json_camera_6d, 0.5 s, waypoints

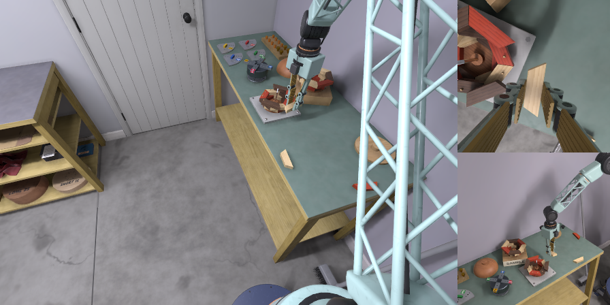R 305 -234 1022, 0 64 76, 55 64 -54, 29. Base. Camera 795, 0 -62 -78
{"arm": {"position": [0.305, -0.234, 1.022], "rotation": [0.832, -0.424, 0.357, 0.554, 0.636, -0.537], "gripper": 0.029}, "base": [0.000, 0.000, 0.000]}

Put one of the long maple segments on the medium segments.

{"arm": {"position": [0.296, -0.277, 1.073], "rotation": [0.840, -0.427, 0.335, 0.543, 0.659, -0.521], "gripper": 0.020}, "base": [0.000, 0.000, 0.000]}
